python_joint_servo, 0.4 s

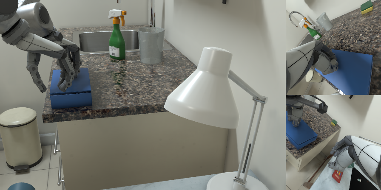R joints 58 82 -29 108 -91 77 -161, 556 -299 135, 0 1 -100, 93 38 0, 29, tips 15 28 134, 25 73 136, 7 73 135, -11 73 131. L joints 117 25 -92 106 98 -102 155, 559 -46 73, -1 1 -100, -56 -83 -1, 15, tips 16 -35 134, 25 -66 135, 6 -66 135, -11 -61 131. Torso joints 598. Base. Camera 742 -1054 432, 6 91 -40, 100 -6 0
right.servo_j([1.007, 1.437, -0.500, 1.888, -1.581, 1.352, -2.814])
right.gripper.move(0.029)
right.move_thumb(0.015, 0.028, 0.134)
right.move_index(0.025, 0.073, 0.136)
right.move_middle(0.007, 0.073, 0.135)
right.move_ring(-0.011, 0.073, 0.131)
left.servo_j([2.036, 0.437, -1.598, 1.858, 1.714, -1.778, 2.707])
left.gripper.move(0.015)
left.move_thumb(0.016, -0.035, 0.134)
left.move_index(0.025, -0.066, 0.135)
left.move_middle(0.006, -0.066, 0.135)
left.move_ring(-0.011, -0.061, 0.131)
torso.move(0.598)
base.move(0.000, 0.000, 0.000)

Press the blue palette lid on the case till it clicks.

right.servo_j([1.009, 1.437, -0.500, 1.886, -1.580, 1.354, -2.814])
right.move_middle(0.007, 0.074, 0.135)
left.servo_j([2.081, 0.428, -1.662, 1.859, 1.739, -1.708, 2.702])
left.gripper.move(0.000)
left.move_thumb(0.014, -0.046, 0.131)
left.move_index(0.024, -0.059, 0.133)
left.move_middle(0.006, -0.061, 0.133)
torso.move(0.597)
